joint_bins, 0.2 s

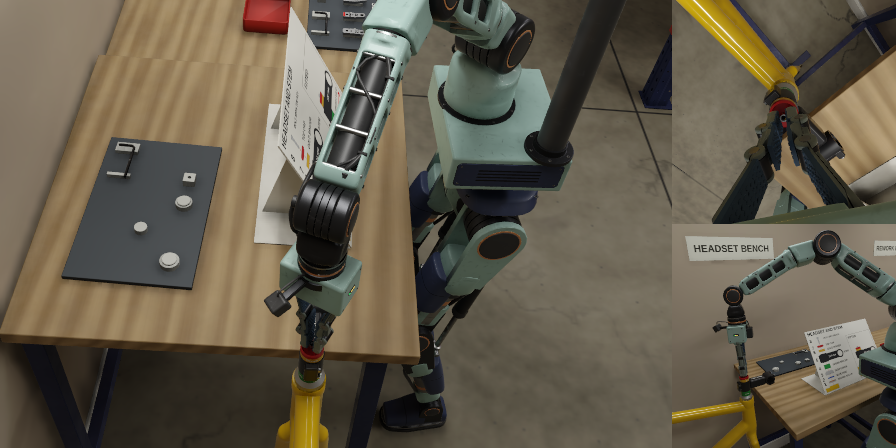R joints -45 47 21 74 -17 62 8, 353 507 198, 0 0 -100, 86 -50 0, 8. Torso joints 436. Base. Camera 427 1128 1167, -9 -65 -75, -100 5 8

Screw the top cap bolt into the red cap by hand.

118 126 111 128 143 126 199 0 128 128 128 128
